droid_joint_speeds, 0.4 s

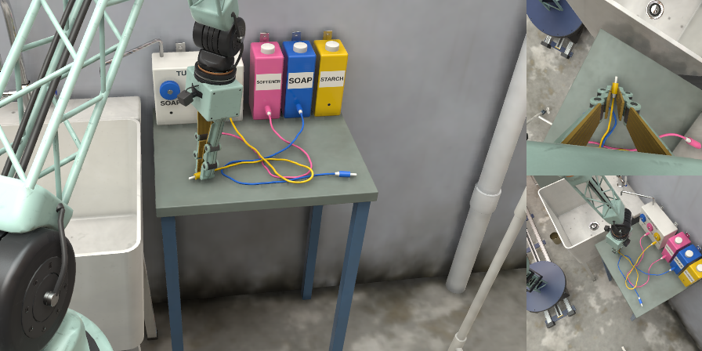R joints -36 52 105 10 28 -145, 610 455 26, -12 1 -99, 14 99 0, 13. Torso joints 204. Base. Camera -36 -528 926, 51 60 -62, 78 -62 4

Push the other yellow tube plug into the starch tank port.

[0.03, -0.10, -0.03, -0.02, 0.11, 0.12, 1.00, 0.000, 0.000, 0.000, 0.000]
